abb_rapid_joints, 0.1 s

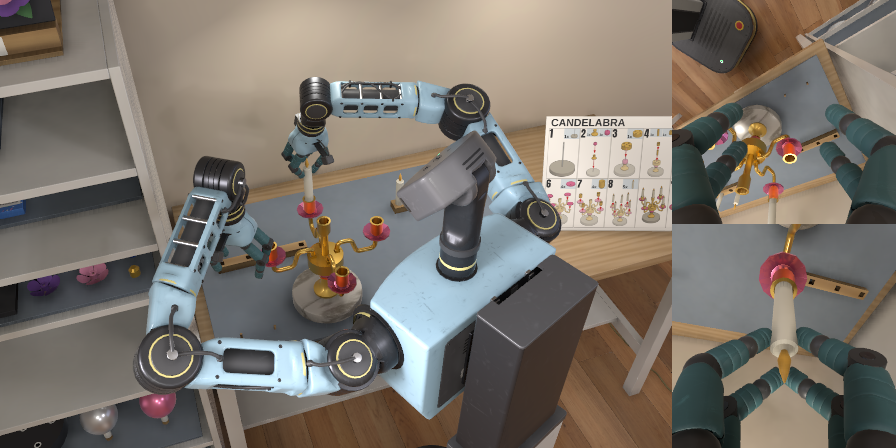R joints 115 21 -100 75 98 -86 -29, 583 -86 311, 30 -3 -95, 14 99 2, 15, tips 18 -15 130, 19 16 131, -19 6 128, -19 -6 128. L joints 125 62 -90 115 -61 104 93, 383 221 359, 6 -9 -99, 81 58 0, 65, tips 18 40 131, 19 -41 131, -19 -40 131, -19 40 131. Torso joints 647. Base. Camera -432 656 1285, 57 -47 -68, -65 -76 -3
T_ROB_R: MoveAbsJ [115.4,20.9,-100.4,75.4,98.1,-85.8,-28.6], vmax, fine, tool0;
T_ROB_R: g_MoveTo 14.8;
T_ROB_R: Set_thumb [18.3,-15.2,130.5];
T_ROB_R: Set_index [18.6,15.7,131.0];
T_ROB_R: Set_middle [-18.6,5.9,127.7];
T_ROB_R: Set_ring [-18.6,-5.8,127.7];
T_ROB_L: MoveAbsJ [125.0,62.1,-90.5,114.8,-61.4,103.8,93.4], vmax, fine, tool0;
T_ROB_L: g_MoveTo 64.8;
T_ROB_L: Set_thumb [18.4,40.5,130.8];
T_ROB_L: Set_index [18.6,-40.6,131.1];
T_ROB_L: Set_middle [-18.6,-40.5,131.2];
T_ROB_L: Set_ring [-18.6,40.2,131.1];
Set_torso [647.1];
Set_base [0.0,0.0,0.0];

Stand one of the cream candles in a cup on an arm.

T_ROB_R: MoveAbsJ [114.8,21.3,-100.6,76.3,97.6,-85.2,-28.1], vmax, fine, tool0;
T_ROB_R: g_MoveTo 0.0;
T_ROB_R: Set_thumb [18.3,-4.4,126.7];
T_ROB_R: Set_index [18.6,-3.0,123.1];
T_ROB_R: Set_middle [-18.6,-1.7,123.7];
T_ROB_R: Set_ring [-18.6,1.7,123.7];
T_ROB_L: g_MoveTo 65.5;
T_ROB_L: Set_thumb [18.8,40.9,130.7];
T_ROB_L: Set_index [18.6,-41.4,131.1];
T_ROB_L: Set_middle [-18.6,-40.2,131.2];
T_ROB_L: Set_ring [-18.6,39.9,131.1];
Set_base [-0.1,0.2,0.0];
